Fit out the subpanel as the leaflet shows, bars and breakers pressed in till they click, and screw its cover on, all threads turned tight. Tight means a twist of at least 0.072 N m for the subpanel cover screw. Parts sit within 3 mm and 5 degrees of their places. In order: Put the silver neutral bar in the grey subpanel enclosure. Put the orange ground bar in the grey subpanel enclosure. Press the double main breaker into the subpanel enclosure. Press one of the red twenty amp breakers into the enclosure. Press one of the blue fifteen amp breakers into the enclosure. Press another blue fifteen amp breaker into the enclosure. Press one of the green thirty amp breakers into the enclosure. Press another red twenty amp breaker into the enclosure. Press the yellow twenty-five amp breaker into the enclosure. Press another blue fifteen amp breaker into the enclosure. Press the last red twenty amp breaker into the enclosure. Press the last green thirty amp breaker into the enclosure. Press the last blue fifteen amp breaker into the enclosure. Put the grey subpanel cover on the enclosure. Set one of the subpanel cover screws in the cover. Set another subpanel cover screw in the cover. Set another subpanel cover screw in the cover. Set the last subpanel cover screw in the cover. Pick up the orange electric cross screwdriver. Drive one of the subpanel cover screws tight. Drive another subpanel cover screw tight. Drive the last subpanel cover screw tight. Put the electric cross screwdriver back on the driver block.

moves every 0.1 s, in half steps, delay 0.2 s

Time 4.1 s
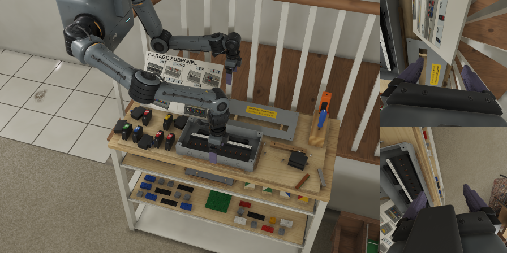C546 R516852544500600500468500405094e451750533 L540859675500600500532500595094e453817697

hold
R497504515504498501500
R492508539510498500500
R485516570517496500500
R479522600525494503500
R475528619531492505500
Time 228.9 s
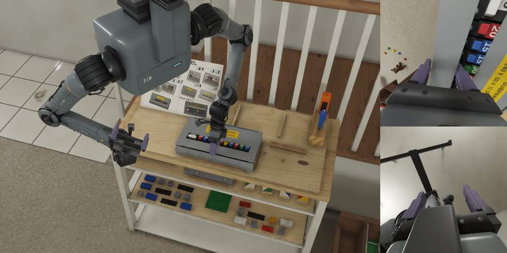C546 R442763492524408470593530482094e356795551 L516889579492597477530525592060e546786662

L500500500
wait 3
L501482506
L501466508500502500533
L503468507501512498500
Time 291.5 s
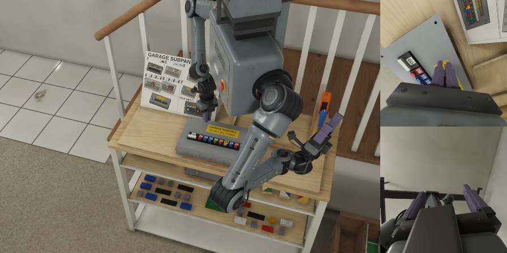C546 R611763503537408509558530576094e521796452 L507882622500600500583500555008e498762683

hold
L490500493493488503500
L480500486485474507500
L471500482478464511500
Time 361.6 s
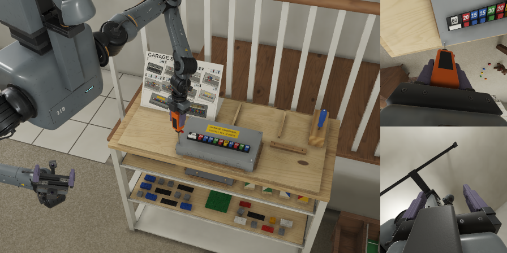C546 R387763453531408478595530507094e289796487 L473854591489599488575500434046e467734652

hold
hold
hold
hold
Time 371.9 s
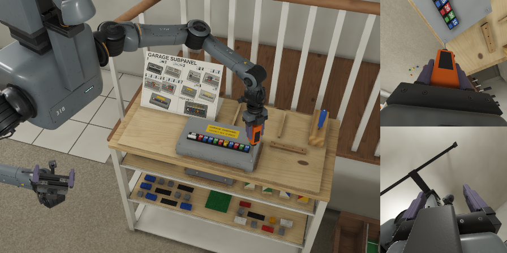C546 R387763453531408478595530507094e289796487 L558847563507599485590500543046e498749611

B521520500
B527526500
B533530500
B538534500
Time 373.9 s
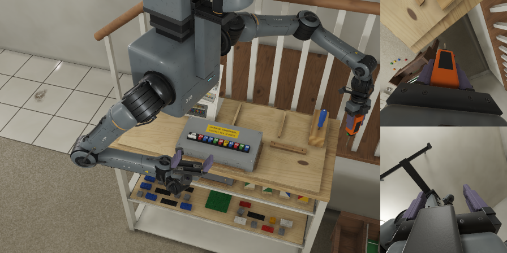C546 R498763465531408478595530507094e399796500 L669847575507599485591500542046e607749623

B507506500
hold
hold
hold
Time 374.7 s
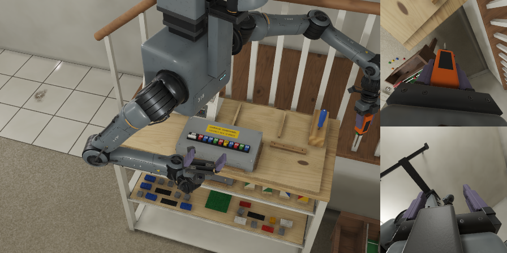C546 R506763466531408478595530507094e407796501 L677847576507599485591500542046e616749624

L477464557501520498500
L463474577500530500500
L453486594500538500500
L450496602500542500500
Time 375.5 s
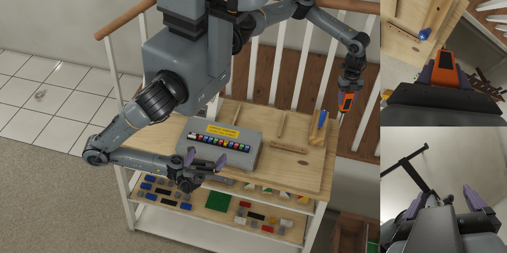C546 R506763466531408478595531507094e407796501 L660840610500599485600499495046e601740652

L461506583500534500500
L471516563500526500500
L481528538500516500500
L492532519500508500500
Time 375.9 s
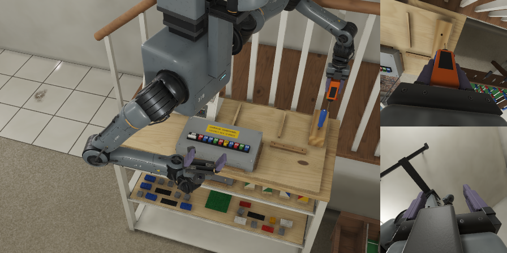C546 R506763466531408478595530507094e407796501 L651842628495599484595500470046e593737660

L498520506
hold
L502498501
hold
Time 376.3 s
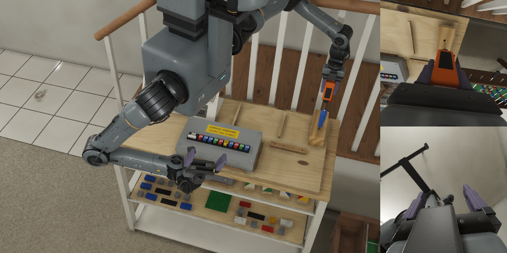C546 R506763466531408478595530507094e407796501 L650847630495599485594500466046e594738659

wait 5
L500498500
L498498499
hold
hold
hold
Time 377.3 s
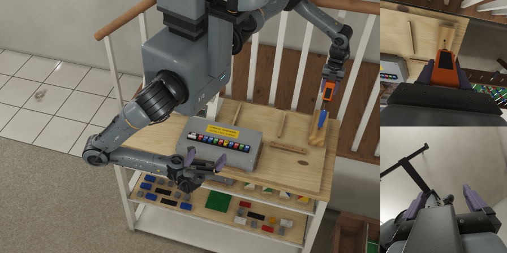C546 R506763466531408478595530507094e407796501 L650847630495599485594500466046e594738659

L500506503
L499516502
L497520500502502501500
L499520502
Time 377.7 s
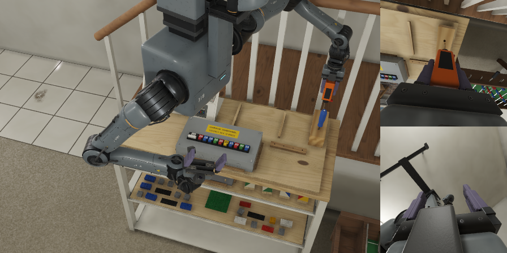C546 R506763466531408478595530507094e407796501 L650848630495599485594500466046e594738659

L502518501
L499518502
L500518500
L500522500
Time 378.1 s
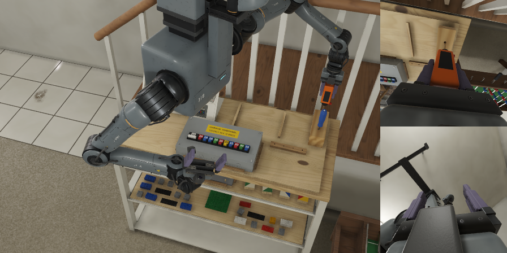C546 R506763466531408478595530507094e407796501 L650853630494599485594500466046e596740657

L500534500
L500544500
L500544500
L498540499
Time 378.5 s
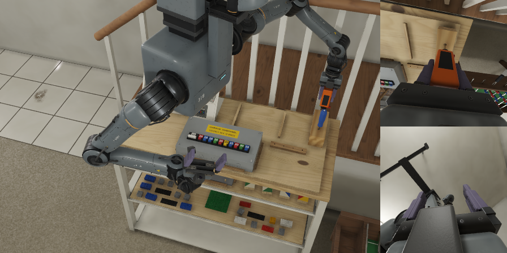C546 R506763466531408478595530507094e408796501 L650861631494599485594500466046e598743654

L498530499
L500518500e508504489
L500506500
hold
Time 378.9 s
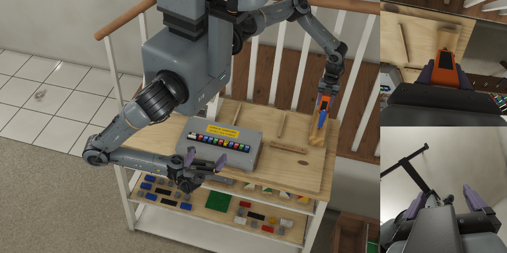C546 R506763466531408478595530507094e408796501 L650868631495599486594500466046e600746651

hold
hold
L500500500500500500518
hold
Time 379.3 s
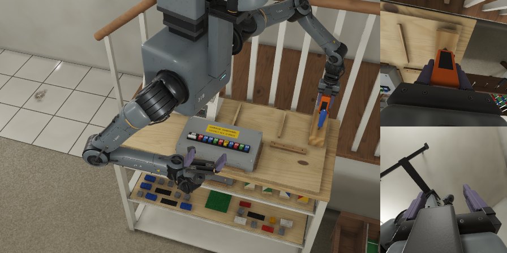C546 R506763466531408478595530507094e408796501 L650869631495599486594500466046e601746651

hold
hold
hold
hold
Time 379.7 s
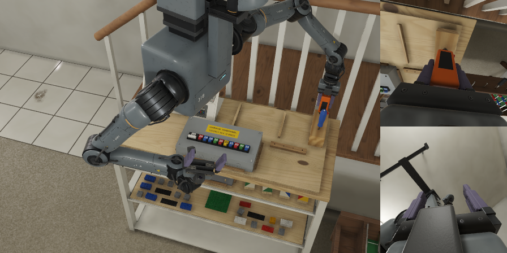C546 R506763466531408478595530507094e408796501 L650869631495599486594500466060e601746651

L500496500
L500480500
L500460500
L500438500
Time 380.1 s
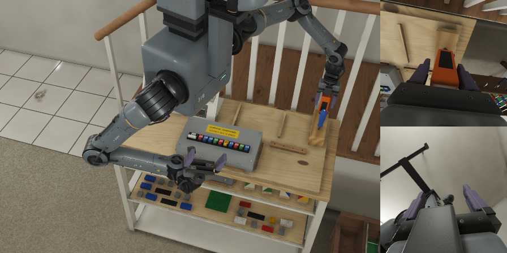C546 R506763466531408478595530507094e408796501 L650867630495599486594500466064e600745652

L500426500
L500420500
L500422500
L500438500
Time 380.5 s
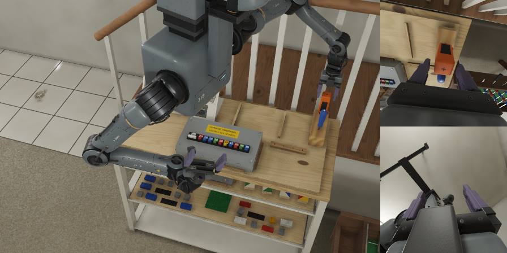C546 R506763466531408478595530507094e408796501 L650851630495599486594500466064e595739658

L498458499499500502500
L498478499
L500494500
hold
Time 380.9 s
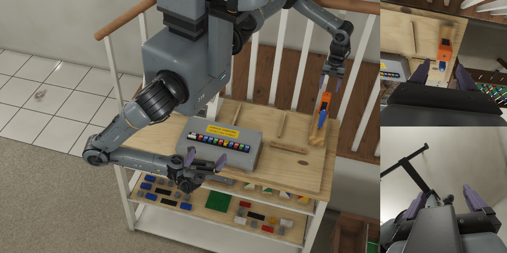C546 R506763466531408478595530507094e408796501 L649841630495599485594500466064e592736661

hold
hold
hold
hold
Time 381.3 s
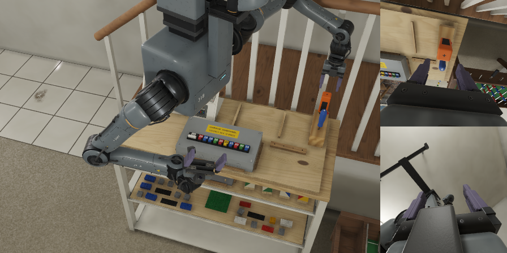C546 R506763466531408478595530507094e408796501 L650841630495599485594500466064e592736661

hold
hold
hold
hold
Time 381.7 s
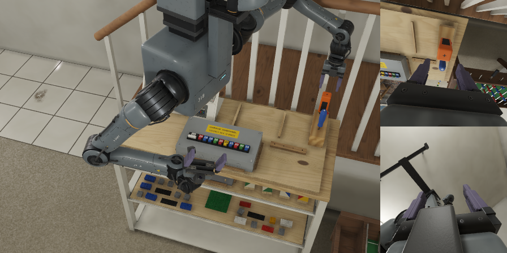C546 R506763466531408478595530507094e408796501 L650841630494599485594500466064e592736661

hold
hold
hold
hold
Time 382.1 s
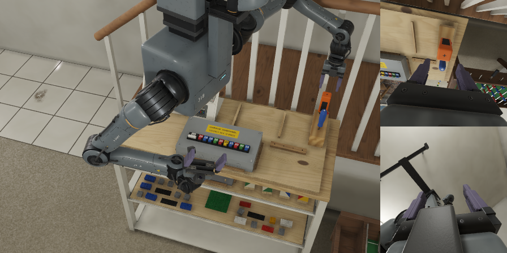C546 R506763466531408478595530507094e408796501 L650841630494599485594500466064e592736661

done
